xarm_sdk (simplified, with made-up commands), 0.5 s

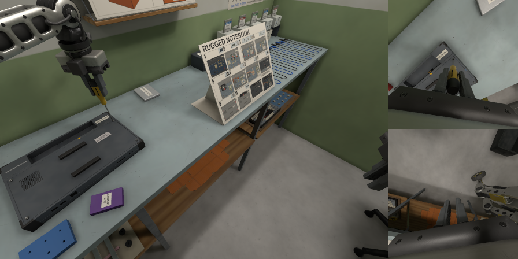R 270 -400 977, 0 0 -100, -95 31 -1, 13. L 572 291 1017, 0 0 -100, -10 -100 0, 24. Base. Camera 120 -2 1307, 69 -2 -72, -3 -100 0
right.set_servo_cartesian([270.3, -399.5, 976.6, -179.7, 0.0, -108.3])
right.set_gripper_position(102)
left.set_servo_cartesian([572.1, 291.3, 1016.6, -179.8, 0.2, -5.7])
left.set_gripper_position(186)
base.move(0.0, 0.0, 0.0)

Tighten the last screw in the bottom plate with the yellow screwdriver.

right.set_servo_cartesian([270.4, -399.4, 976.7, -179.7, 0.0, -108.3])
left.set_servo_cartesian([571.6, 290.0, 1015.6, -180.1, -0.2, -68.2])
left.set_gripper_position(0)
base.move(0.1, 0.0, 0.0)
